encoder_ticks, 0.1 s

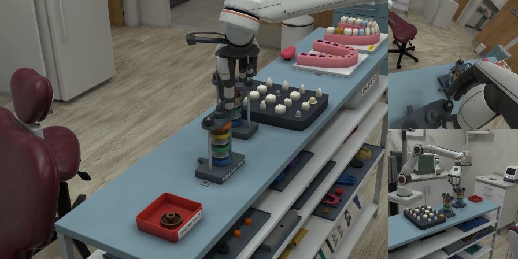R joints -9 22 78 -67 98 66, 677 -32 189, 0 0 -100, 17 -98 0, 45, tips 24 31 177, 33 98 178, 9 97 178, -14 58 91, -31 56 82. Torso joints 482. Base. Camera 558 1310 802, 14 -88 -46, -99 -13 -5
1941,2298,2939,1284,3161,2797,45,24,31,177,33,98,178,9,97,178,-14,58,91,-31,56,82,482,0,0,2048

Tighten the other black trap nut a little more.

1941,2296,2913,1273,3190,2768,42,23,34,177,33,98,178,9,97,178,-14,58,93,-30,56,84,482,0,0,2048
